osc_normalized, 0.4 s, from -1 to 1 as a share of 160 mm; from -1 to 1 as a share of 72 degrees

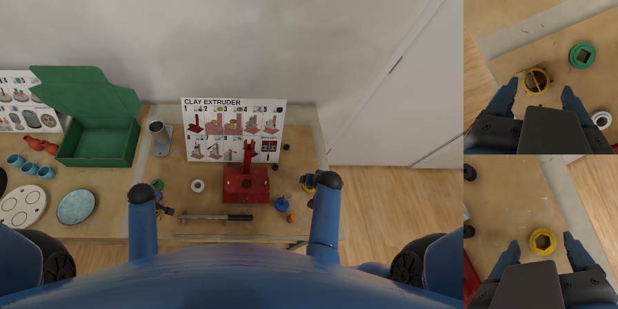R 447 -334 66, 36 -10 -93, -27 -96 0, 78. L 336 316 84, 13 19 -97, 84 -54 1, 78. Base. Camera 94 1 953, 48 0 -88, 1 -100 0

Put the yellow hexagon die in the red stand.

[0.003, 0.002, -0.002, 0.000, 0.000, 0.000, -0.66, -0.043, 0.051, -0.046, 0.006, -0.001, 0.028, -0.66, 0.000, 0.000, 0.000]
